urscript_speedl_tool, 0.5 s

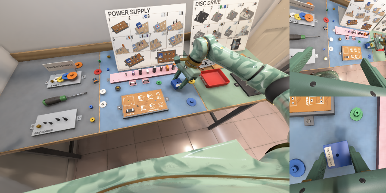R 179 474 385, -29 95 -12, -39 0 92, 50. L -330 144 158, 32 73 60, 93 -35 -7, 110. Base. Head -12 58. Camera 504, 0 85 53, 100 0 0

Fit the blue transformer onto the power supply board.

speedl(in_tool([0.112, 0.000, -0.115, -0.03, 0.00, 0.07]), a=5) # right
rq_move(164) # right
speedl(in_tool([0.000, 0.000, 0.000, 0.00, 0.00, 0.00]), a=5) # left
rq_move(0) # left
set_base([0.000, 0.000, 0.000])
set_head([0.00, 0.00])
